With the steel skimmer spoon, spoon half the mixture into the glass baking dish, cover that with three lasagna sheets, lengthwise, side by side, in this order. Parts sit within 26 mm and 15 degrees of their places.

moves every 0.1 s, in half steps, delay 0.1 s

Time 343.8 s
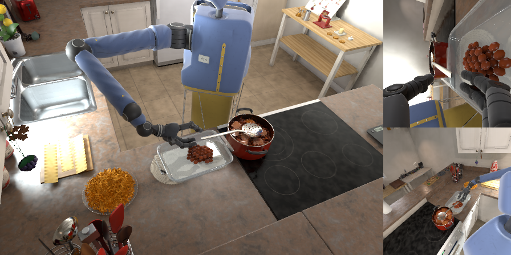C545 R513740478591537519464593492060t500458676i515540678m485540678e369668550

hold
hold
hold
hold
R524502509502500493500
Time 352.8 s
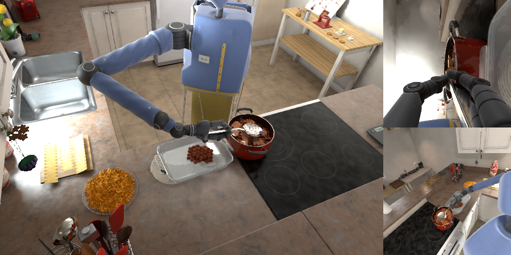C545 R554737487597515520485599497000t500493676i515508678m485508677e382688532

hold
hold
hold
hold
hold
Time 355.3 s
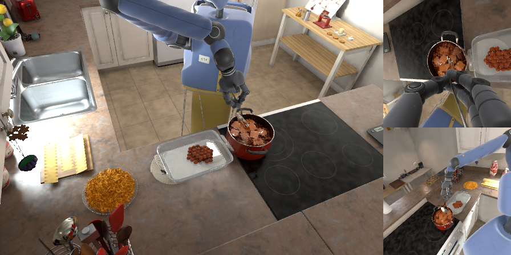C545 R561692489536593506409537483000t500495675i515507678m485505676e427596531

R528548507496498525500e594466483
R523564507497500516500
R525566506
R535548509
R549532513499500498500
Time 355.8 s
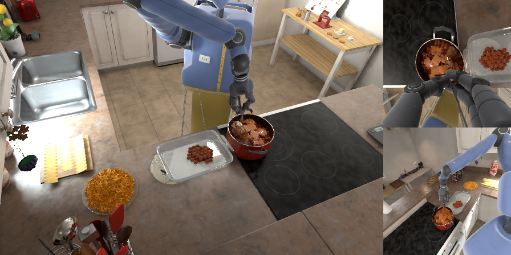C545 R568705490521598503404521482000t500495675i515507677m485505676e449589527

R556524515501500496500
R553520514502500489500
R524524509505500477500
R490532501507500466500m500482492
R469542496511498456500e349616477
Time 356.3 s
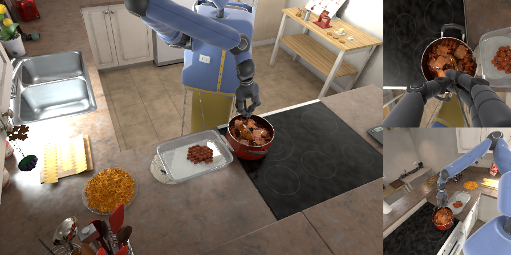C545 R576711492528596504406528483000t500502672i515505677m485509677e453594521

R468548494511498452500
R473552496511498452500
R478554497511500452500i500483492
R482556498512500454500
R485560499512500454500
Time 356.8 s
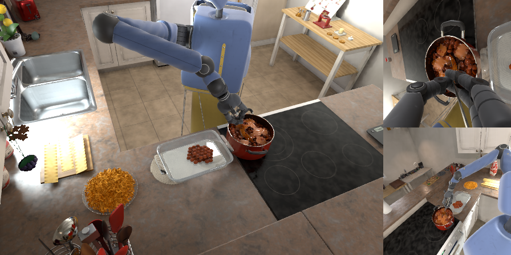C545 R567721490559580511421560486000t500501672i515504677m485509677e419622518

R490550501510500454500e398650516
R492536503510500454500
R492524501510498454500
R483516499511498456500
R474510498510500454500
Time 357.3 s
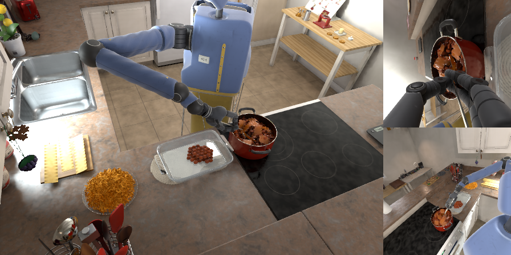C545 R562730488582555517446584491000t500501673i515504677m485509677e396653522

R470508498510500454500
R466504494510500454500
R466500494510500454500e454614545
R468498494511500456500
R471494495511500458500
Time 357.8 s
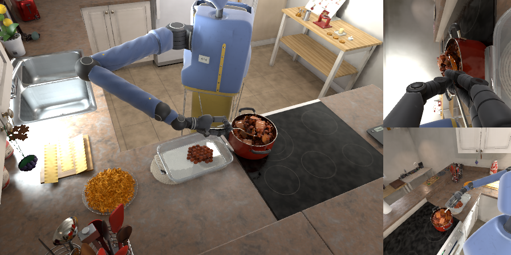C545 R552730487596518519482598499000t500501673i515503677m485508677e380685535

R475492496509500463500
R482490498507498470500
R493492498504498482500
R500496500
hold
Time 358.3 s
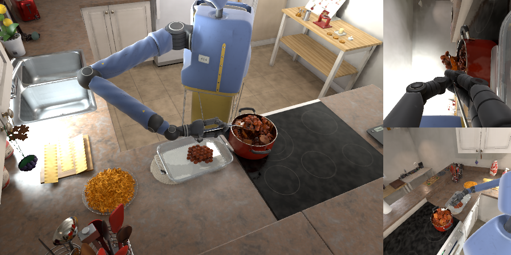C545 R548728486598498520501600503000t500501673i515503677m485508677e377699539

hold
hold
hold
hold
hold
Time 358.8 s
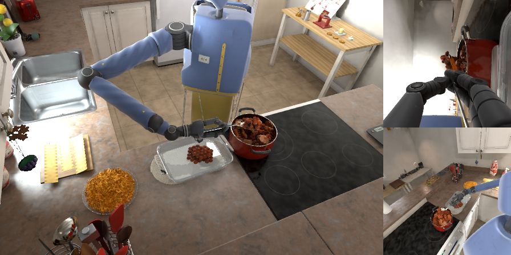C545 R548728486598498520502600503000t500501673i515503677m485508677e377700540

hold
hold
hold
hold
hold
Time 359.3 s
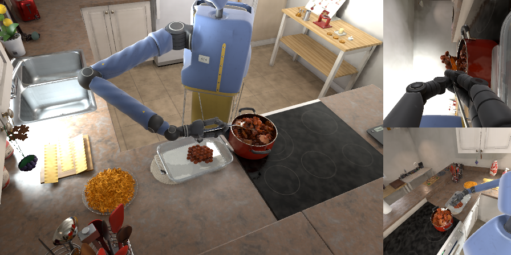C545 R548728486598498520502600503000t500501673i515503677m485508677e377700539

hold
hold
hold
hold
hold
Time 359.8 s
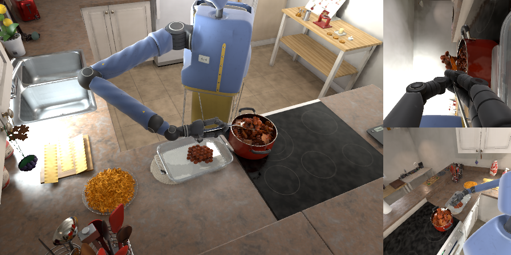C545 R548728486598498520502600503000t500501673i515503677m485508677e377700539

hold
hold
hold
hold
hold
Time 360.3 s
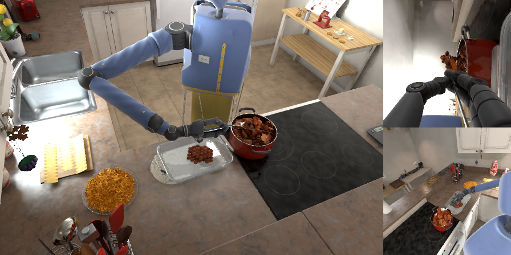C545 R548728486598498520502600503000t500501673i515503677m485508677e377700539

hold
hold
hold
hold
hold
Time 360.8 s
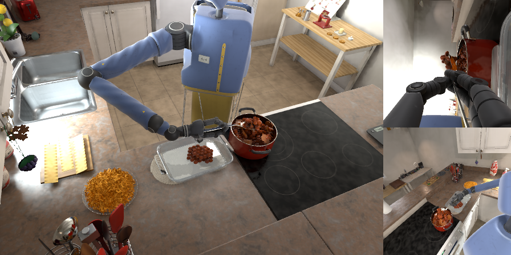C545 R548728486598498520502600503000t500501673i515503677m485508677e377700539

hold
hold
hold
hold
hold
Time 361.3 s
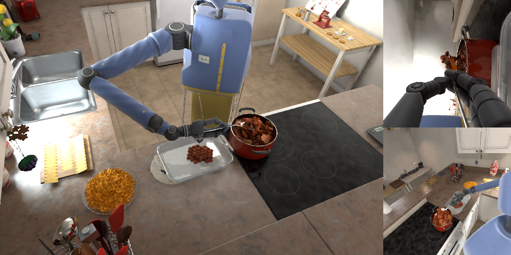C545 R548728486598498520502600503000t500501673i515503677m485508677e377700539

hold
hold
hold
hold
hold
